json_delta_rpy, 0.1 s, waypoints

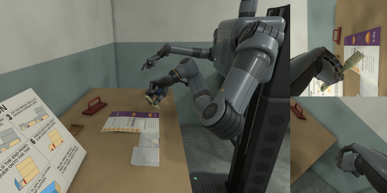R 515 -514 131, 18 2 -98, 97 16 18, 0, tips 35 77 95, 30 110 121, 6 40 65, -13 37 59. L 427 118 131, 32 61 -73, -89 45 -1, 8, tips 16 -34 124, 25 -59 124, 6 -57 124, -14 -43 56. Base. Camera 358 841 440, 13 -92 -37, -99 -14 -1

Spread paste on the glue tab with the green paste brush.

{"right": {"position": {"x": 0.4, "y": -0.2, "z": 0.2}, "thumb": {"thumb_x": 0.1, "thumb_y": -0.2, "thumb_z": 0.4}, "index": {"index_x": -0.2, "index_y": -0.4, "index_z": 0.6}, "middle": {"middle_x": 0.0, "middle_y": 0.0, "middle_z": 0.1}, "ring": {"ring_x": 0.1, "ring_y": -0.1, "ring_z": 0.4}}, "left": {"position": {"x": -8.2, "y": 54.2, "z": -2.2}, "rotation": {"roll": -0.5, "pitch": 0.9, "yaw": 9.5}, "grip": 0.00, "thumb": {"thumb_x": 0.7, "thumb_y": -20.0, "thumb_z": -6.8}, "index": {"index_x": -0.9, "index_y": 8.2, "index_z": -3.0}, "middle": {"middle_x": 0.0, "middle_y": 11.8, "middle_z": -6.2}, "ring": {"ring_x": 0.3, "ring_y": 0.9, "ring_z": 0.7}}, "base": {"forward": 0.2, "left": 0.0, "turn_left": 0.0}}
